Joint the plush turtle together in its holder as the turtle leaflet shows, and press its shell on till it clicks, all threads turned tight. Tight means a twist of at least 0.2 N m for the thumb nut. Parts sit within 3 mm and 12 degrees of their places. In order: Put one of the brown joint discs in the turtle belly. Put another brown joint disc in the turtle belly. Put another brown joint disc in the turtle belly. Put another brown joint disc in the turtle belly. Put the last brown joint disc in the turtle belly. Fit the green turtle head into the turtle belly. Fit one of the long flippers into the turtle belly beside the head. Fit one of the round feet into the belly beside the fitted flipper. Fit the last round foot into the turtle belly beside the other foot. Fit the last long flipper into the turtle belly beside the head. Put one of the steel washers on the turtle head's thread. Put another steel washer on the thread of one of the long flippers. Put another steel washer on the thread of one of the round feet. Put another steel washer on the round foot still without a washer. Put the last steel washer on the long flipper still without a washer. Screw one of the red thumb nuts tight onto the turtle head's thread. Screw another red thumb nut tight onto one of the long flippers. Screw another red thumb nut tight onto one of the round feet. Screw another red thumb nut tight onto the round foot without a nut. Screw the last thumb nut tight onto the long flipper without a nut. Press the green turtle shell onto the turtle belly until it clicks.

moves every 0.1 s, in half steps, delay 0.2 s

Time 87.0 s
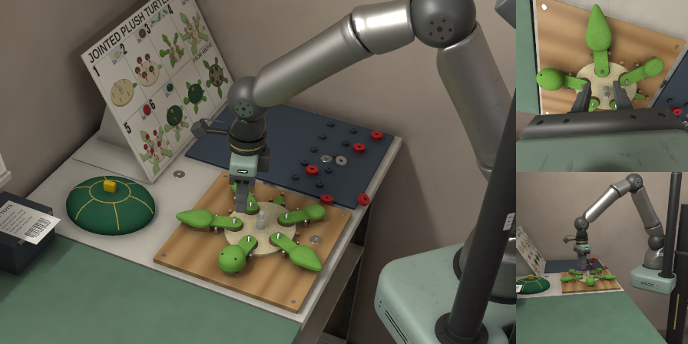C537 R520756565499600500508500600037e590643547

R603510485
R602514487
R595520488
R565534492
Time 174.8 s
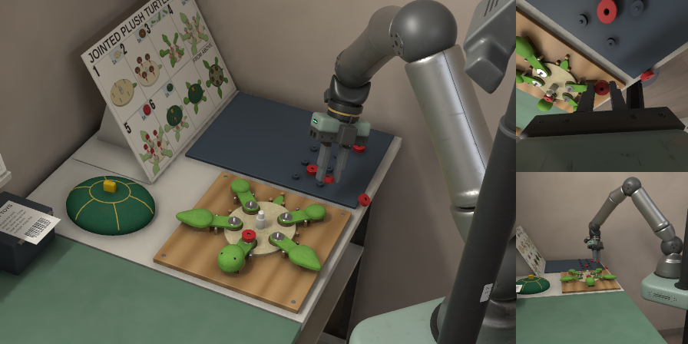C537 R557761590486593466588527538025e581649541

R483498474516428520500
R483498474517428517500
R483498474517428517500
R483498474515428518500
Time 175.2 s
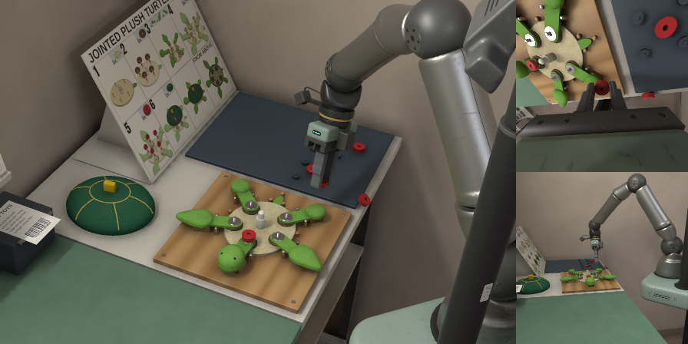C537 R553760585489595471550530581025e585645537

R481498475514428516500e508490480
R481500475515428514500e505490479
R480498473515426514500e509490482
R483498474513426512500
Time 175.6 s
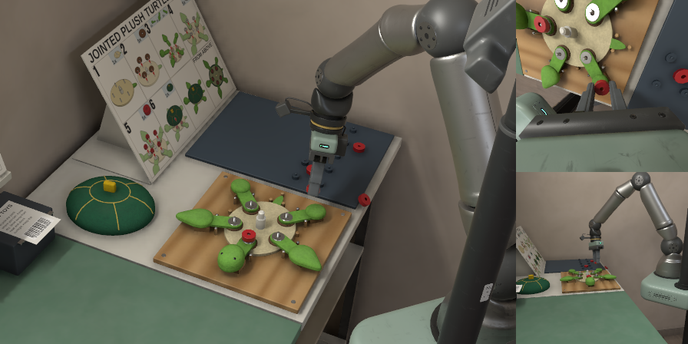C537 R548760578491597478488521597025e587642533

R483498474512426511500
R483498474512428511500
R483498474512428511500
R481498475513426508500
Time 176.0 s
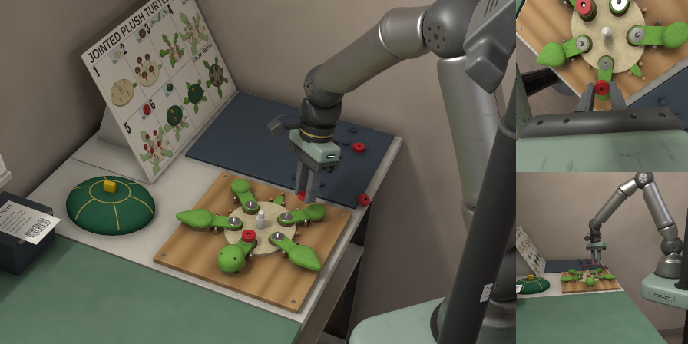C537 R545759573493598483441510580025e589640530

R481498475513424506500
R481498475510424505500
R483498474510426505500
R483498474510426505500
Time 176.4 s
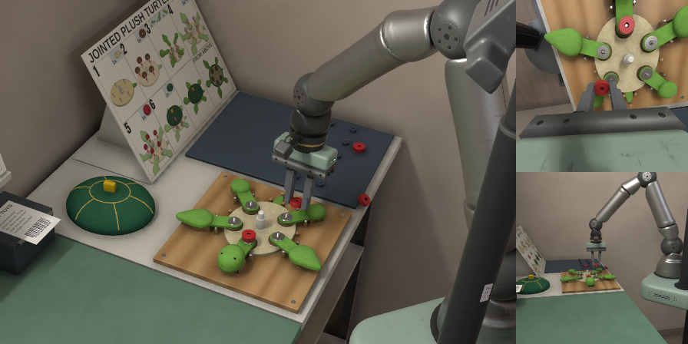C537 R540759568496599489406500535025e590639527

R483498474510426503500
R481498475509426501500e495498487
R483500474508426499500
R484504478508432499500
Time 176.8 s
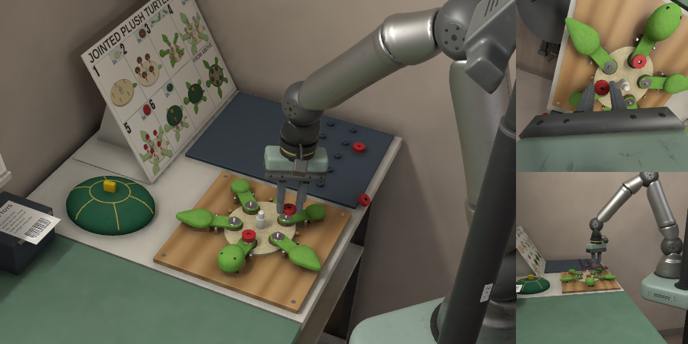C537 R537759562498600495402497479025e591638525

R488508483506442500500
R493508487504466499500
hold
hold
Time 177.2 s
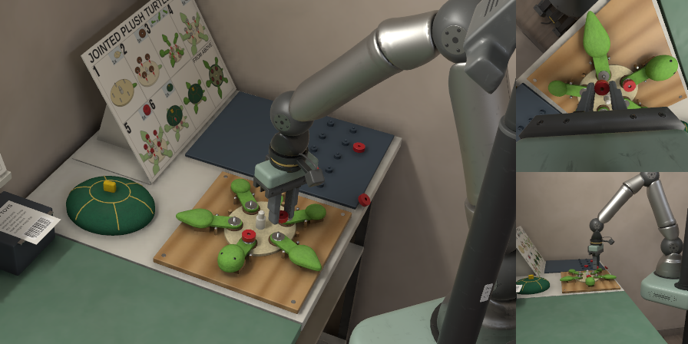C537 R533760557500600500424500435025e590639524

hold
R498514501
R498528501
R500530500
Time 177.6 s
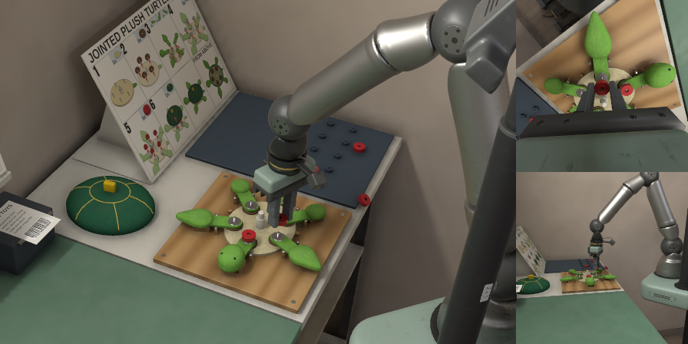C537 R533760557500600500424500435025e589639525

R500524500
R500520500
R500514500
hold
